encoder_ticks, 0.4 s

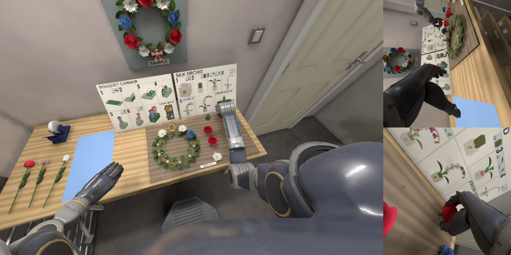R joints 17 24 -6 74 -10 -57 -15, 583 -357 58, 1 -37 -93, 100 1 0, 26, tips 15 25 124, 24 66 125, 6 65 125, -10 41 58, -22 41 52. L joints 13 -31 33 124 70 -72 -123, 324 290 135, 64 24 -73, -44 89 -9, 96, tips 15 12 123, 21 -106 124, 4 -106 125, -13 -107 122, -28 -104 102. Torso joints 709. Base. Head -15 55. Camera 102 -20 709, 55 -15 -82, -26 -97 0
2238,2316,1974,2893,1939,1399,1874,26,15,25,124,24,66,125,6,65,125,-10,41,58,-22,41,52,2198,1700,2421,3456,2842,1227,652,96,15,12,123,21,-106,124,4,-106,125,-13,-107,122,-28,-104,102,709,0,0,2048,1877,2674

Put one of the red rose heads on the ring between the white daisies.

2120,2294,1930,2975,1857,1301,2018,10,15,29,123,24,64,125,6,63,124,-10,42,58,-21,41,53,2198,1700,2421,3455,2842,1227,652,96,15,12,123,21,-106,124,4,-106,125,-13,-107,122,-28,-104,102,709,0,0,2048,1877,2673
